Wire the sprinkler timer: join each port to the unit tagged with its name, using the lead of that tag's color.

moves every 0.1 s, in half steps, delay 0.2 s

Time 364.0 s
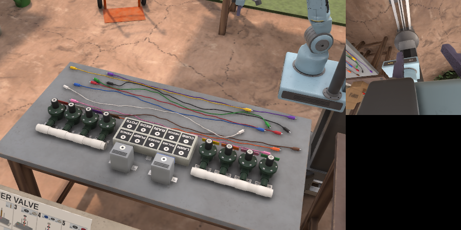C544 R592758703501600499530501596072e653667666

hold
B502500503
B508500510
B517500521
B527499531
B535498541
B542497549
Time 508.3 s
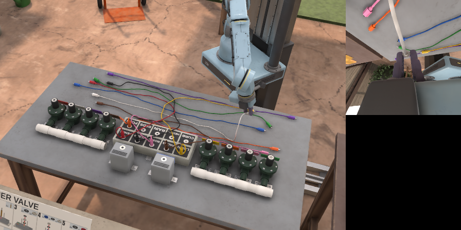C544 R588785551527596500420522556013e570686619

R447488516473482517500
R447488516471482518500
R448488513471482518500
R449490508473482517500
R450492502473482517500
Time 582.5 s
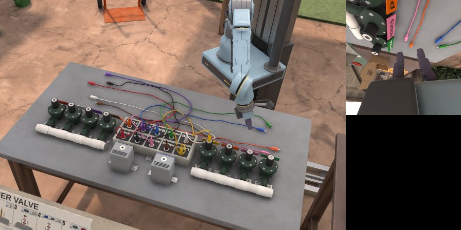C544 R590784526536592485493519598027e574699606

R544530505508518467500
R544534503509518469500
R544540503508516470500
R547548500508516470500
R546552499508514470500
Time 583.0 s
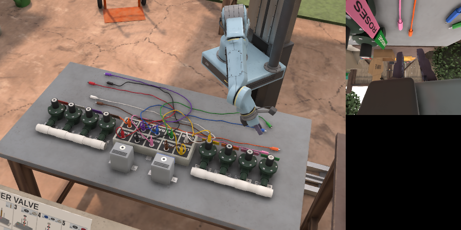C544 R603792527559579484514510599027e567706602

R540552498507512472500
R529544496506510481500
R516526498503506490500
R507510500
hold
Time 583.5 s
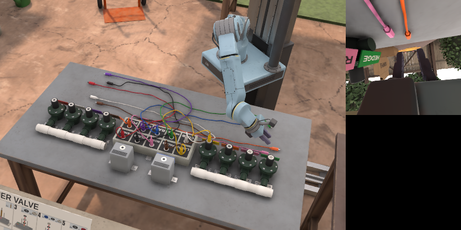C544 R612804526572567481525500597027e562717597

R500500500
R500502500
R514512499
R532526499500502500500
R534536500
R524540500
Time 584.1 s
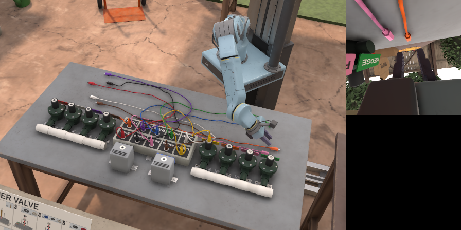C544 R614806526572567481526500597027e563719595

R512536499
R504528499
R501516502
hold
R500506500498500501474
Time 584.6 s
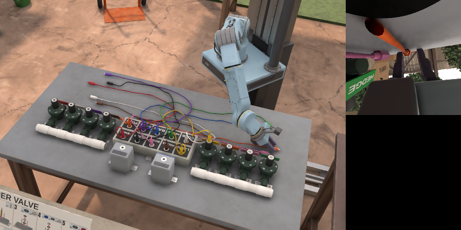C544 R619814526572566480526500596027e564725593

hold
hold
hold
hold
hold
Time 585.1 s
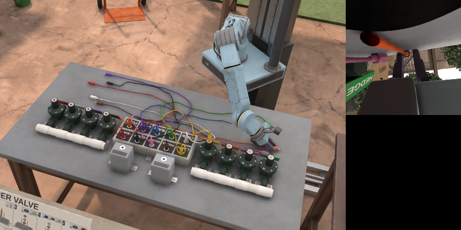C544 R619814527572566481526500597014e564725593

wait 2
R494482495498500507500
R485458496497496512500
R478436501496490518500
R473430500495488524500
R468428496493486528500
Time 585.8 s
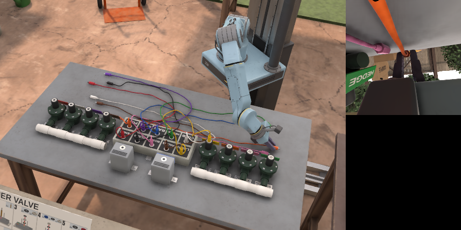C544 R617809526569570481524503597013e567717596

R465430496491484529500
R464434494492484530500
R464438494492484530500
R464438494492484533500
R461442494492482533500
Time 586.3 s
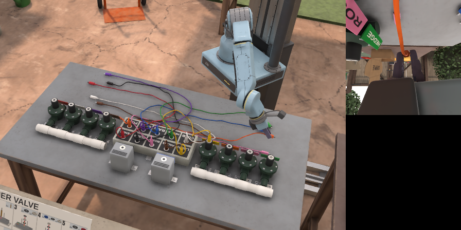C544 R608790526551585484507514599013e577702603

R464450492492482533500
R463456490492482533500
R466462490492482533500
R465470489492484533500
R465474489492484533500
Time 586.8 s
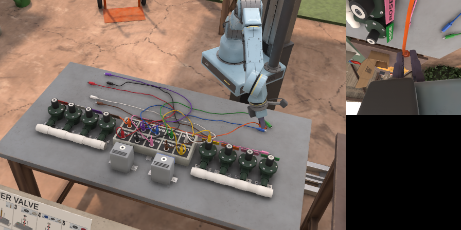C544 R597776524525595484485521597013e585696607

R465478489490482534500
R465484489490482534500
R466490488492482533500
R468494486491482531500
R468498486491484531500
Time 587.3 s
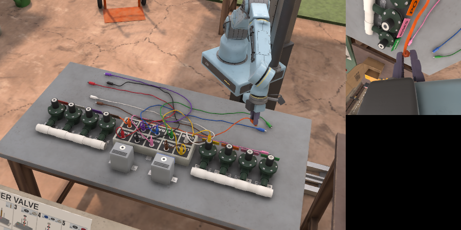C544 R588771521498597478462520590013e591694609

R468500486492484533500
R468502486492482533500
R468506486491482531500
R469510485492484530500
R470514482492486530500
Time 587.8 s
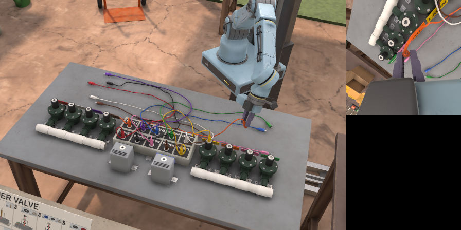C544 R578771517474591467442512581013e597694609

R470518480491486529500
R470526475491484529500
R470534475493486525500
R477542475496490518500
R483542477497494510500
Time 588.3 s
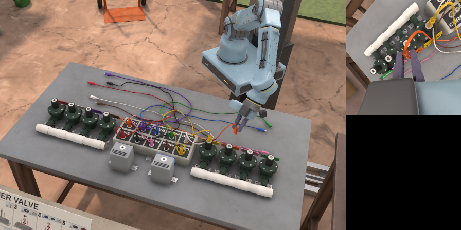C544 R570776511456578456430500571013e603700605

R492526486498498504500
hold
hold
hold
hold
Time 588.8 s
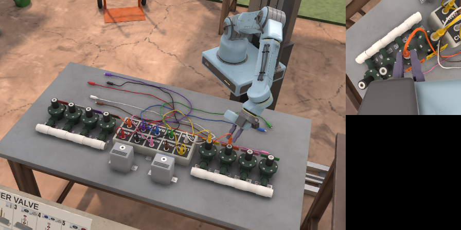C544 R567783508453574453427497568013e605705602

R502502499
R502508499
R502512499
R500510500
R500510500
R500512500
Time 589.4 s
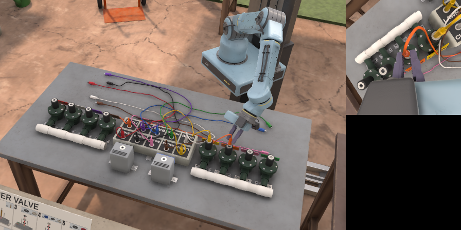C544 R567785507453575453427497568013e605706601

R500512500
R500514500
R500518500
R499524498
R499528498
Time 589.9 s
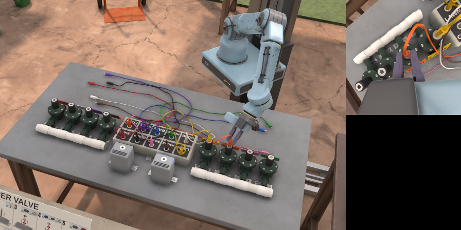C544 R567786507452574452427497568013e606707600

R499522498
R499526498
R499526498
R499532498
R499536498
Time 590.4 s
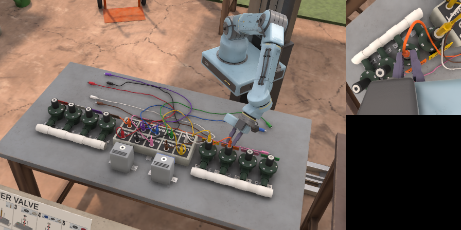C544 R567788508452574452427497569013e607708600

R499502498502500499500
R499500498503500498500
hold
hold
hold
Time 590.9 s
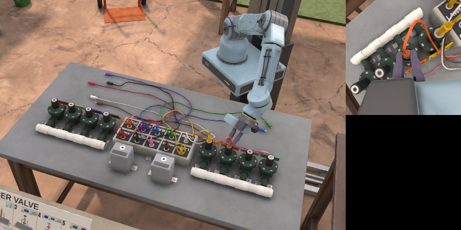C544 R567788508452574453427497568013e607708600

hold
R499498498
R499496498502500499500
hold
hold
R500500500500500500500
